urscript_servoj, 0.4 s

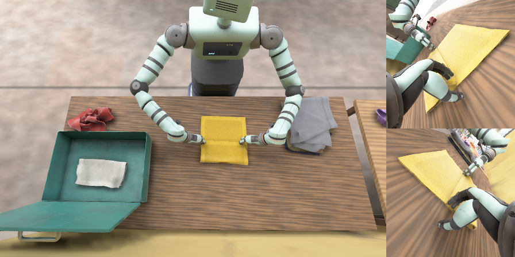R joints 69 53 -62 85 123 -67 -34, 541 -125 20, 0 0 -100, 4 100 0, 44, tips 12 12 104, 18 68 105, 3 68 105. L joints 55 42 -32 81 117 -96 -31, 544 157 20, 0 0 -100, 5 100 0, 44, tips 13 -11 104, 18 -68 105, 3 -68 105. Torso joints 183. Base. Camera 854 -129 1135, -33 -1 -94, -1 100 -1
servoj([1.2121, 0.9177, -1.0905, 1.4907, 2.1386, -1.1629, -0.5899]) # right
rq_move(116) # right
set_thumb([0.012, 0.012, 0.104]) # right
set_index([0.018, 0.068, 0.105]) # right
set_middle([0.003, 0.068, 0.105]) # right
servoj([0.9572, 0.7348, -0.5667, 1.4107, 2.0450, -1.6771, -0.5462]) # left
rq_move(114) # left
set_thumb([0.013, -0.011, 0.104]) # left
set_index([0.018, -0.068, 0.105]) # left
set_middle([0.003, -0.068, 0.105]) # left
set_torso([0.183])
set_base([0.000, 0.000, 0.0000])

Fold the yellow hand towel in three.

servoj([1.2221, 0.9471, -1.0840, 1.5240, 2.1532, -1.1760, -0.5684]) # right
set_thumb([0.012, 0.011, 0.104]) # right
servoj([0.9606, 0.7642, -0.5637, 1.4453, 2.0717, -1.6908, -0.5181]) # left
rq_move(116) # left
set_middle([0.003, -0.066, 0.105]) # left
set_base([0.000, 0.000, 0.0001])
